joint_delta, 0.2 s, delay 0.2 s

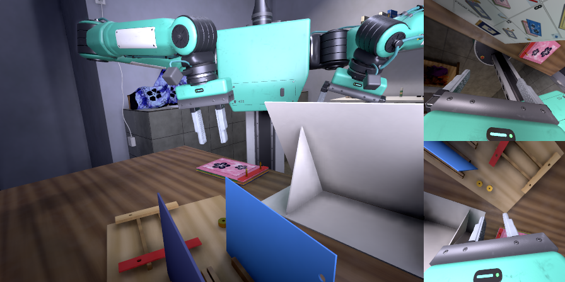R joints 99 31 -101 102 -77 79 74, 548 -82 201, -9 9 -99, -10 -99 -8, 40. L joints 100 63 -104 132 117 -81 49, 343 217 206, -40 -23 -89, -20 -92 33, 110. Torso joints 596. Base. Camera 1034 52 312, -94 -27 -23, -26 96 -7

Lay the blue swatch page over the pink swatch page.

R511462496447455480339500 L501500500500501500500500 B500500500
